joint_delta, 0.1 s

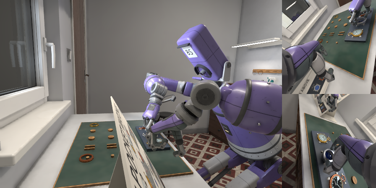R joints 143 40 -100 128 -108 55 -134, 457 1 813, 0 0 -100, 64 77 0, 28, tips 16 18 107, 16 76 108, 6 45 63, -10 44 56. L joints 149 81 -97 115 101 -63 -5, 500 280 861, 0 1 -100, -77 64 0, 34, tips 15 -13 110, 15 -80 111, 6 -43 74, -10 -41 66. Torso joints 214. Base. Camera 675 716 1114, -21 -96 -15, -98 21 3

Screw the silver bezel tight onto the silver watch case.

R497486503520444550627485t501509498i501491498m500500500r500500500 L500500500500500500499500t500500500i500500500m500500500r500500500 B500500500
